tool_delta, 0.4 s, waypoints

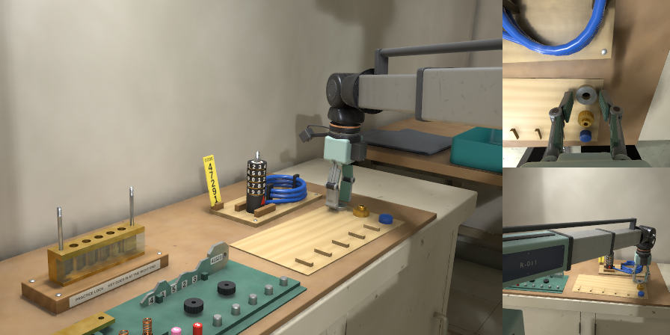R 200 386 1182, 0 100 0, 61 0 79, 45. Base. Camera 412, 1 27 96, 100 -4 0

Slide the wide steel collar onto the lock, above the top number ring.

R500500507 B501500500
